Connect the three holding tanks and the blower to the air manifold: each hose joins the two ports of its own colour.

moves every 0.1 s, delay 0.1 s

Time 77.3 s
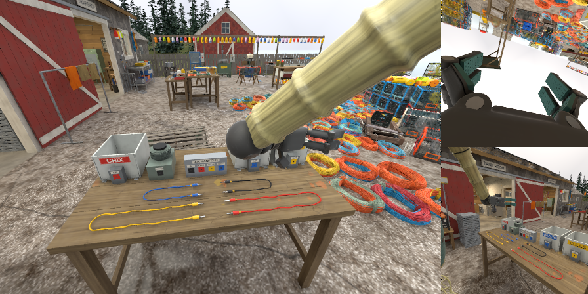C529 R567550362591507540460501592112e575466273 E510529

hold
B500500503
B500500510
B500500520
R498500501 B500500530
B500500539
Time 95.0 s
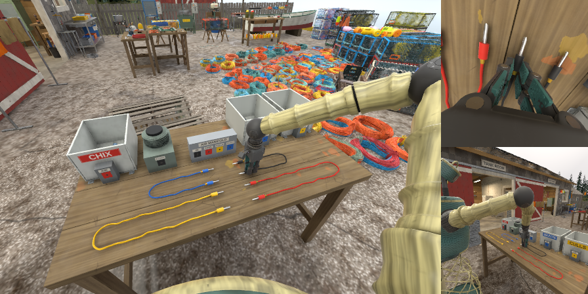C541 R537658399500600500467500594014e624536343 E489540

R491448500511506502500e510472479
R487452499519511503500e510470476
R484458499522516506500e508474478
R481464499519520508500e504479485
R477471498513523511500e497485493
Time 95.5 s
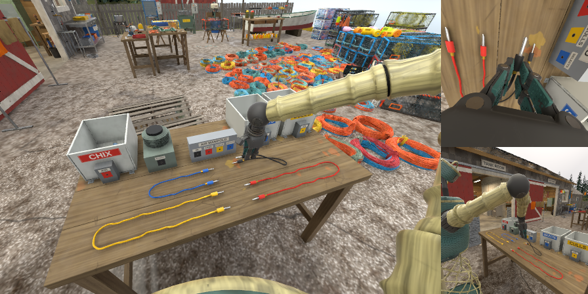C540 R531633399495596528486471595014e628522333 E489540

R472477498507525512500e491489500
R469483497502526513500e486493506
R469489496498527513500e483495510
R468494496497527514500e480497513
R466499497496527514500e478499515
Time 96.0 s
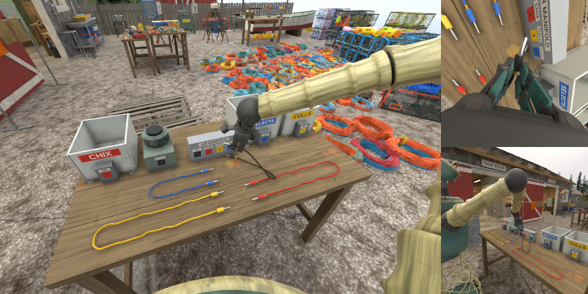C541 R517623397491592539533466588014e622518335 E489540

R466504497494526512500e474501518
R467508498491526510500
R468512499487526508500
R468516499484525505500
R468520500483523501500e458513526
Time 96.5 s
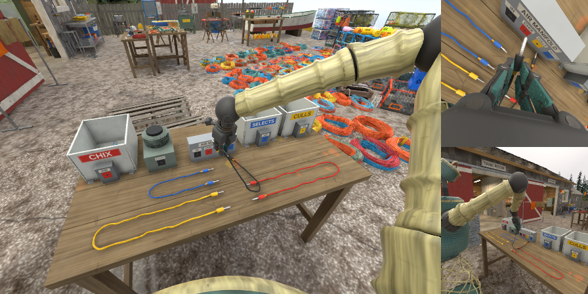C541 R499626396490595530577489563014e607518345 E489540

R468525501482521498500e455518528
R469534505484517496500e453525529
R471539509488511496500e455529527
R478538510493505498500e467527520
R487531509e479520513
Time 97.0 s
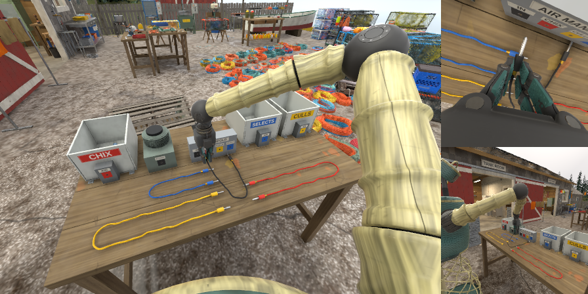C541 R483642398500600502594500534014e582529359 E489540

R494521507e490512507
R498513505e496508504
R499506503
hold
hold
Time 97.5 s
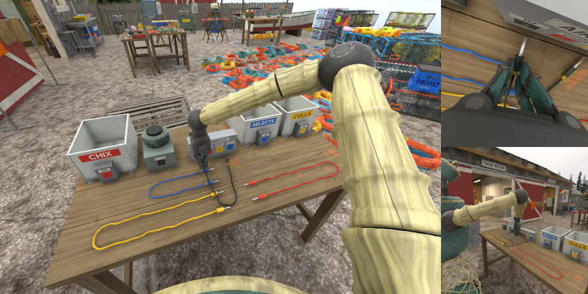C541 R478653402500600500595500533014e576536364 E489540

hold
hold
R497500502
R493501504
R493501506
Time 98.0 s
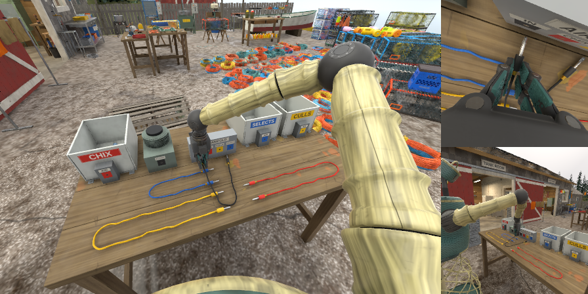C541 R478653402500600500594500533014e575536364 E489540

R495500508
R497499509
R497499509
R496499511e496504502
R495499514e495507503
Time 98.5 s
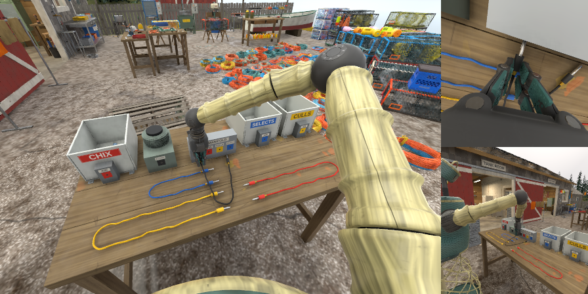C541 R475653406500600500594500533014e572538365 E489540

R494499516e493506503
R493499519e492506503
R493499519
R493500519
R495500516
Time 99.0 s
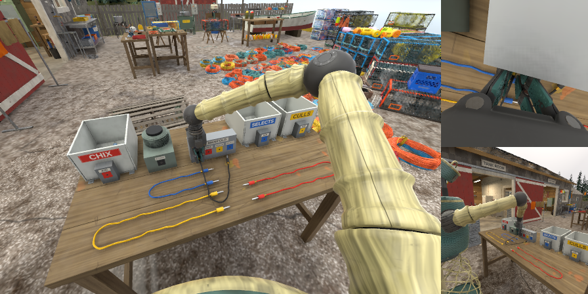C540 R473653412501600498594500533014e568541367 E489540

R496499514
R497499510
R498499506
R500499501
R501499498
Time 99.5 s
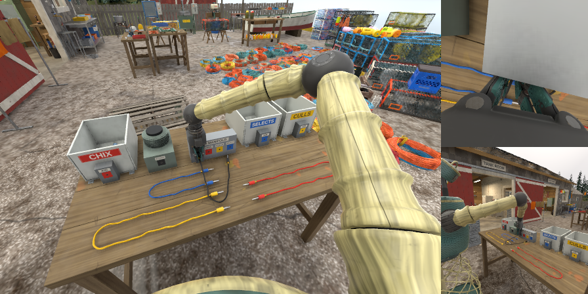C540 R473653412501600497594500533014e568541367 E489540

R501499497
hold
R501498497
hold
R501498497501501500526
hold
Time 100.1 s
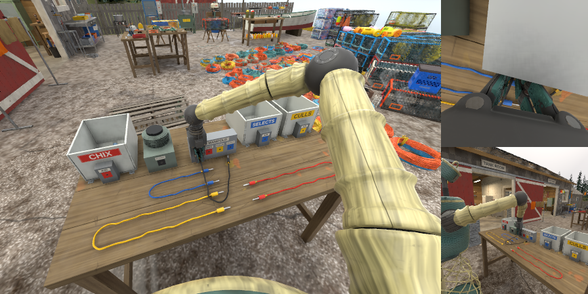C541 R474653412500600499594500533014e570540366 E489540

hold
hold
R499500500
R501493498e505499499
R504484495501500500500e511492496
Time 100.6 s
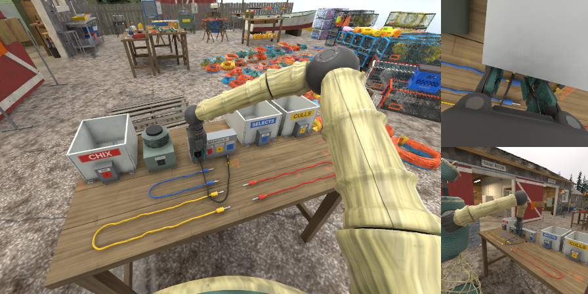C541 R474653411500600500595500532041e570539366 E489540

R515474494507502503500e526478488
R527469495512505506500
R541475499511510506500
R550486504506516504500e545482479
R551499508497517500500e537500488
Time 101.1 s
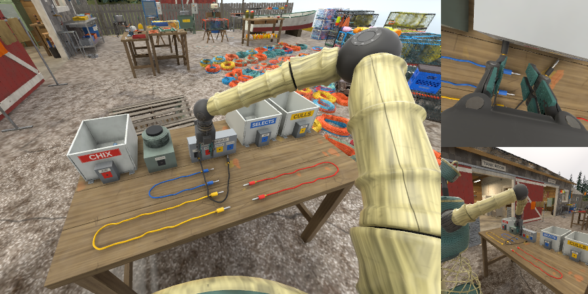C540 R488640410494599515598503521041e590526357 E489540

R547507509489515497500e526511496
R538512507487510496500e515515501
R529513505490505496500e510516503
R517512503e505510502
R508510501
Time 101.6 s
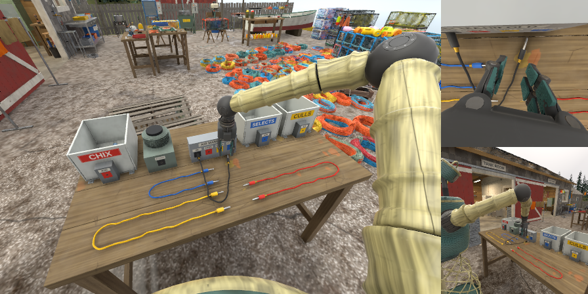C541 R508644413499600501600501502041e599532355 E489540

R502505500
hold
R498500500
hold
hold
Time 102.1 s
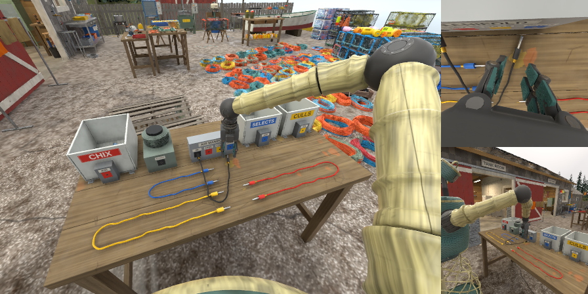C541 R510646413500600500600500501041e599533356 E489540

hold
R500510500499500500494
R499521500
R499532500500500500500e494516509
R499535500e495519509
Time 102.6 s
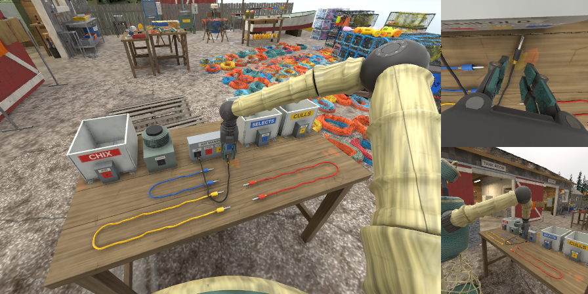C541 R510651414500600499600500502035e598535357 E489540

R500527500
R500516500
R499507500
R499503499500500500466
hold
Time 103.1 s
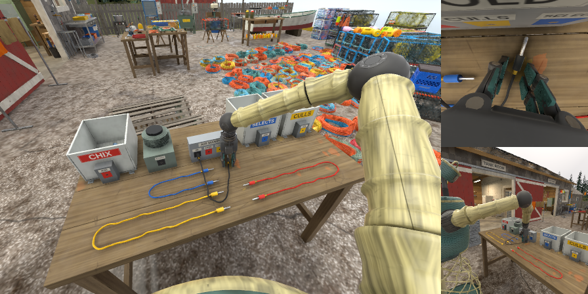C541 R510663414500600500600500502034e595541360 E489540

hold
R500500500
R500498500
R500491498
R499481495
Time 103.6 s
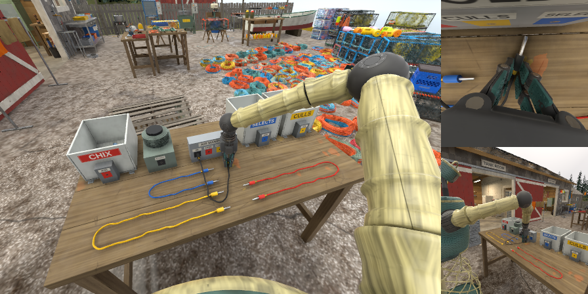C541 R510663414500600500600500502014e595541360 E489540

R496466490502500500500e509481490
R491455485504500501500e511474486
R484456483513499504500e509465481
R478464483522498507500e505460479
R473472484526497508500e499463482
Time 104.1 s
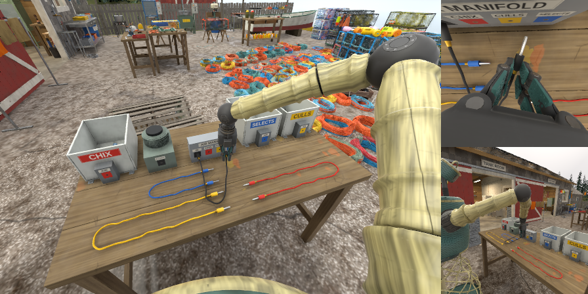C541 R506646408497599510600503502014e599529354 E489540

R471478485525496509500e485461484
R464484482520494508500e475467490
R455486478513492506500
R448491477507491504500
R446496478501490501500
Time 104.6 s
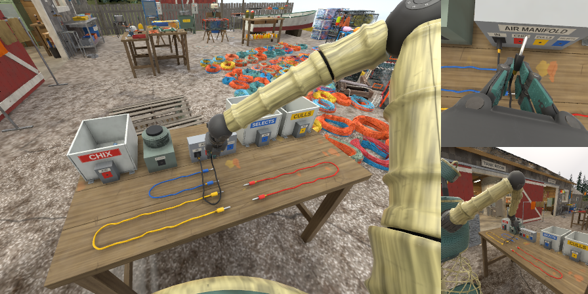C540 R485634397479586547598514517014e587511349 E489540

R448501481494491497500
R451505483487492493500e450497509
R455508484482493490500e455510513
R458511487479494488500e457524519
R459514489479495487500e455534523
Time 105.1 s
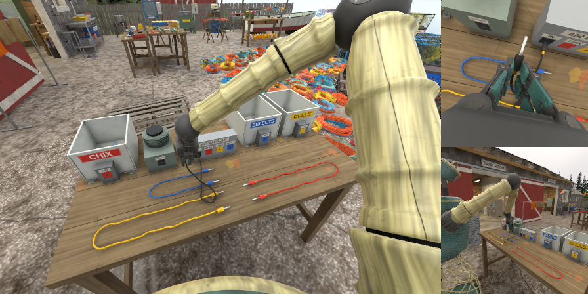C540 R458635387484595526595508529014e562514355 E489540

R456520491481496488500e450540523
R457526494486498490500e448540518
R467529500492499495500
R479526506498500499500
R490519507
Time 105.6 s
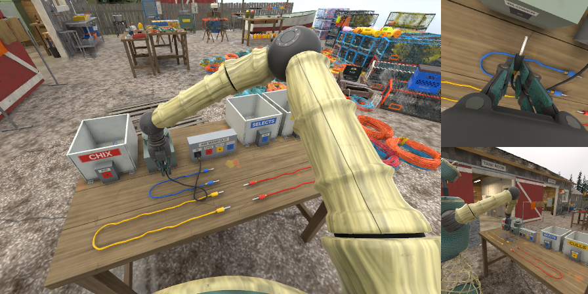C541 R439647384501600499594500533014e541530363 E489540

R496511505
R499505503
hold
R500500501
hold
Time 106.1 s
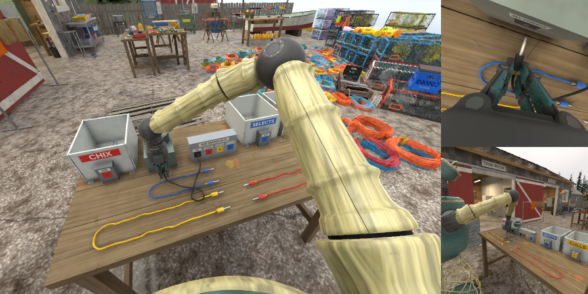C541 R436653387500600500595500532014e536534364 E489540

hold
hold
R497500501
R493500503
R493500505
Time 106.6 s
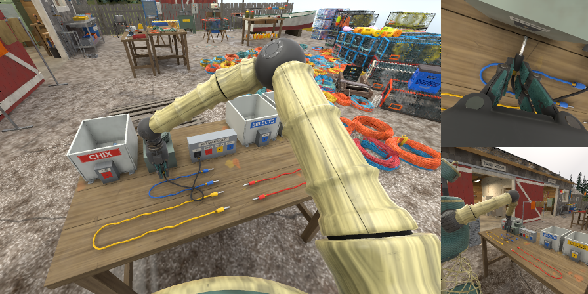C541 R435653387500600500595500532014e536535364 E489540

R495500507e498506502
R497500508e500506502
R497500509e499506502
R496500511
R495499514
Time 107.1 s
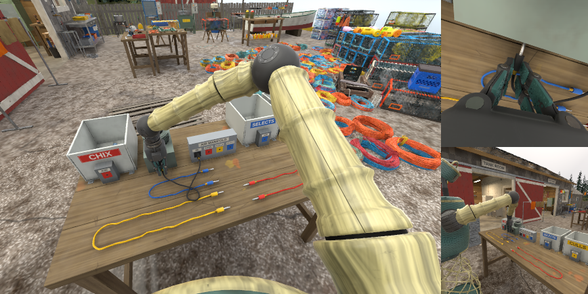C541 R432653392500600499595500532014e534538365 E489540

R494499517
R493499520
R493499520
R493500521
R494500517
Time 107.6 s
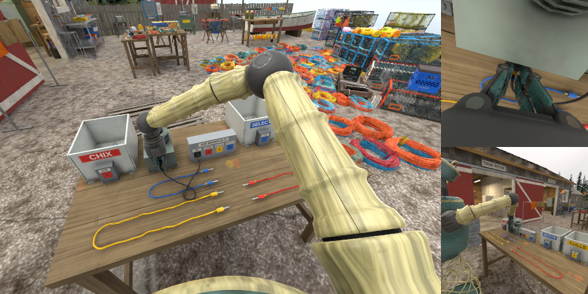C540 R430653397501600498595499532015e531541366 E489540

hold
R496500511
R497500506e504498500
R499499502e505497500
R500499498e504492498
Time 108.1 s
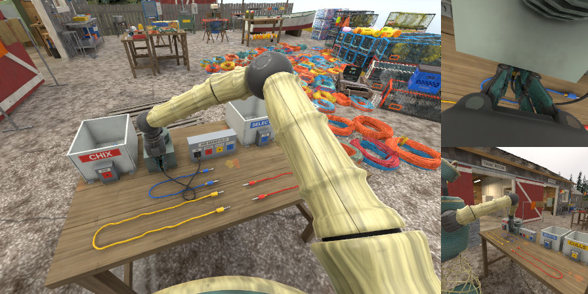C541 R431653397501600498595500532014e532541366 E489540

R500499497
hold
hold
R500499498501500501525
hold
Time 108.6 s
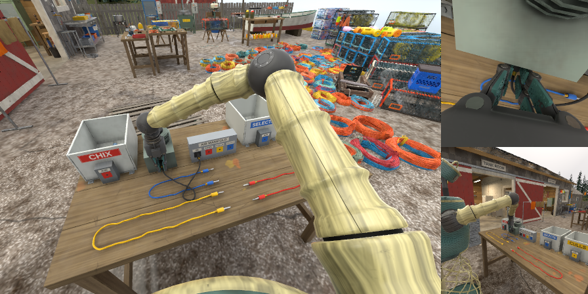C541 R431653397500600499595500532015e532540365 E489540

hold
hold
R501496499
R503488495
R510480491503501502500
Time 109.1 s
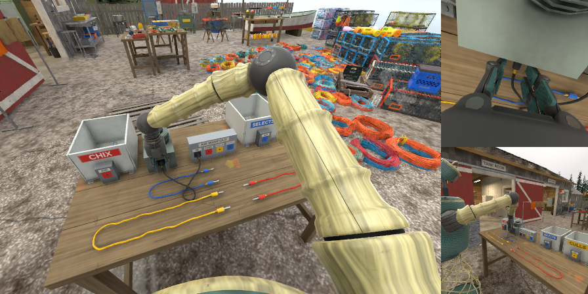C541 R431652396500600500595500532040e533539365 E489540

R520474488508503506500e532464490
R527475488513509511500e539456485
R527482490515516514500e532453480
R525490491512521515500
R523494492507525514500
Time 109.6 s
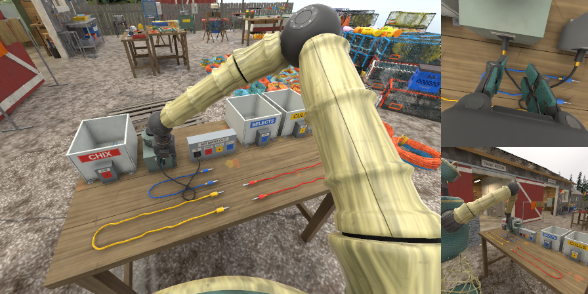C541 R442641390484596521598512516040e546520358 E489540

R524496493502528512500e510473484
R524497494497529510500
R524499495494530509500
R523500495493531508500e513492494
R521500494493531508500e514495496
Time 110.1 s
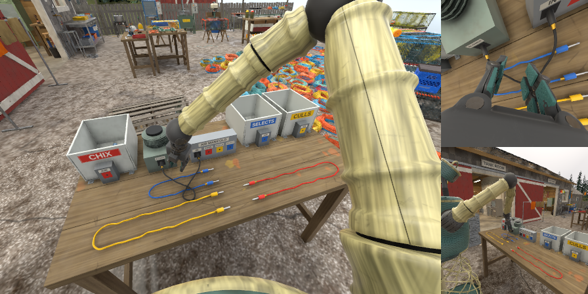C541 R457639386479593531585533459040e555505349 E489540

R522501494492530506500e515497498
R523502494489529503500e515501500
R524503493486528500500e517506503
R525504493484526497500e517511506
R526505493482524494500e517514508
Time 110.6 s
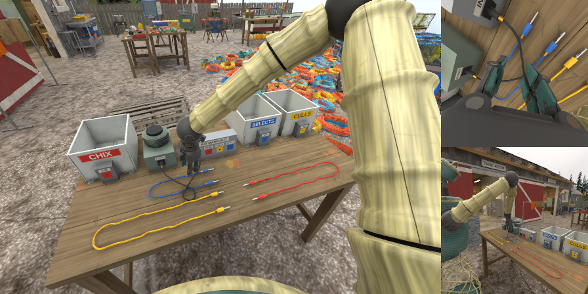C541 R470641383489598519549522416040e564506350 E489540

R528507493483519493500e516515508
R528510493487511494500e516513506
R524511494492505495500e512510505
R514510496e506506503
R506507498
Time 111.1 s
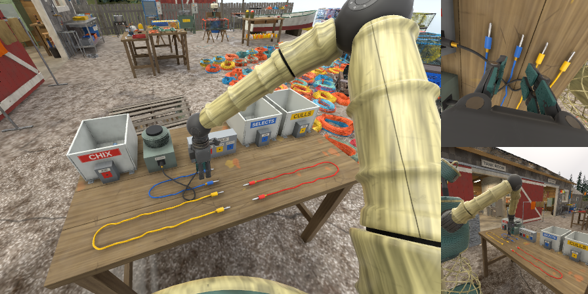C541 R482645380500600500532500405040e571512352 E489540

R501504499500500500500
R500501500
hold
hold
hold
R500510500500500500495
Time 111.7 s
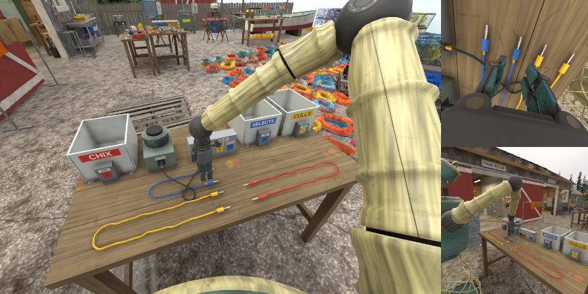C541 R483647380500600500532500405040e571512353 E489540

R500522500e492512508
R499532501e489517512
R499535501500499500500e487518512
R500528499e489514509
R500517499e493509505
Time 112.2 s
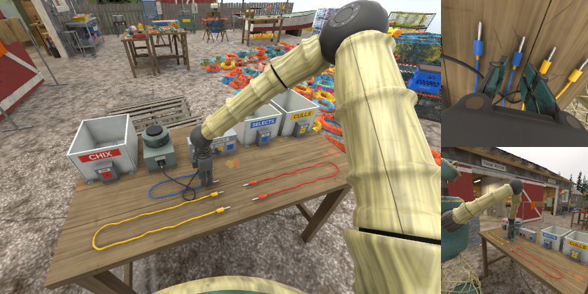C541 R483659380500600500533500406035e567519357 E489540

R500507500e497504502
R500503500500500500465e499502501
hold
hold
hold
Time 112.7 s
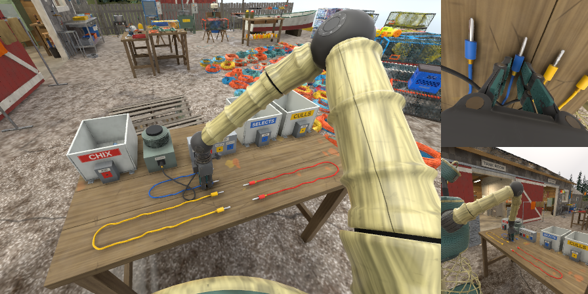C541 R483664380500600500533500406015e565522359 E489540

R500498499
R500490500
R500479500e509489494
R502463501e517482488
R505450502501500500500e523475482
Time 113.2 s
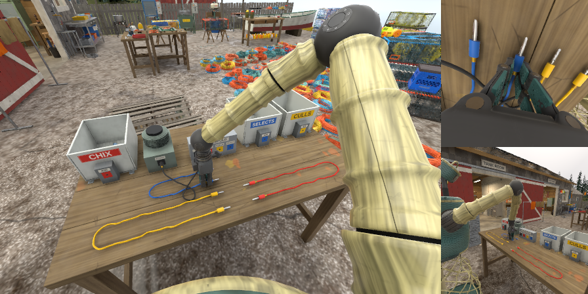C541 R483660380500600500533500406014e567519357 E489540

R508443504504500502500e528469476
R512442507508498504500e532465471
R519445510516494506500e536462463
R524449513522490506500e538461457
R529456515525486504500e536466457
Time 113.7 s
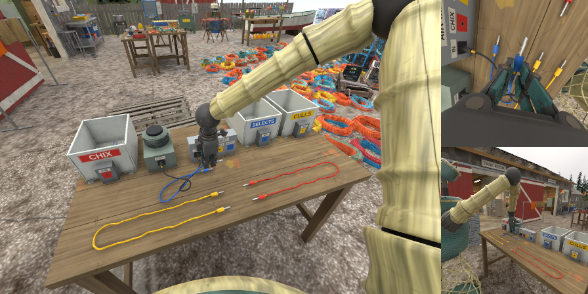C541 R491628384492598518538520410014e587497338 E489540

R533463517524483501500
R538470520520479495500
R543477522515477488500
R546485523510477484500
R547491523507477482500e524499483
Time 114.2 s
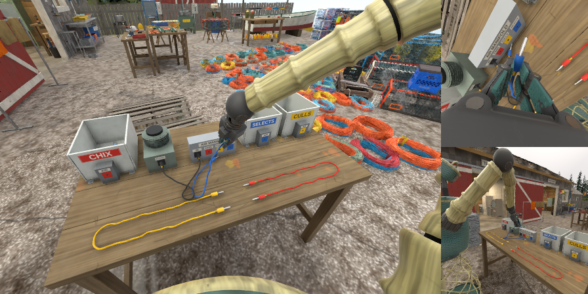C541 R511611395486587547570543443014e605489321 E489540

R547497524505476481500e522503488
R546502524503476480500e518505492
R544507523499477481500e515508497
R541510521496478483500e515512502
R538512520492479485500e523524508
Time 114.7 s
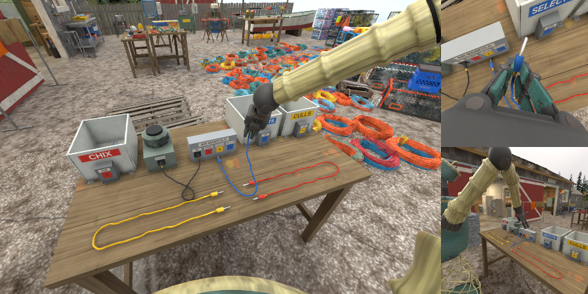C541 R534610406493587548596519479014e614491317 E489540

R536514519488480487500e524531513
R535518519485481490500e520533516
R535522520482482492500e515535521
R535527521481483494500e509538526
R535534524481485496500e504540529
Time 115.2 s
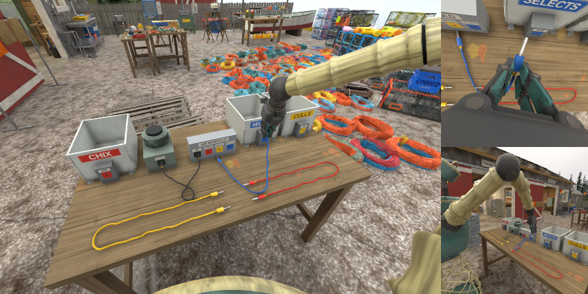C541 R554620417499597525599497515014e626508324 E489540

R533540525484488498500e498540530
R526545524490493500500e495536527
R517546520496497500500e493530523
R509541515e493524519
R503532511
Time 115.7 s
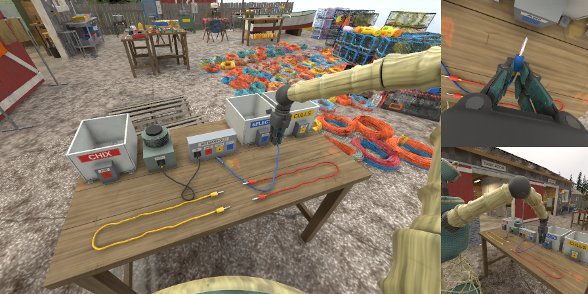C541 R570642429499600499595501532014e625528339 E489540

R499521508
R498512504
R499505501
hold
hold
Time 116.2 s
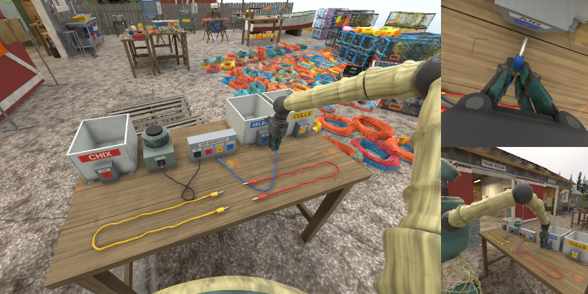C541 R571653433500600500595500533014e622534344 E489540

hold
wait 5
R495499501
R492500504
R492501506
R495501507
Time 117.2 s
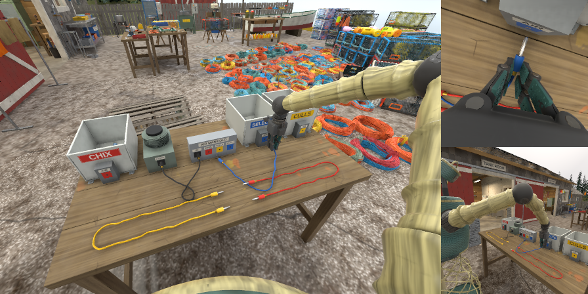C541 R569653434500600500595500533014e620534345 E489540

R497500508
R497499509
R495498511
R494498514e492507508
R493498516
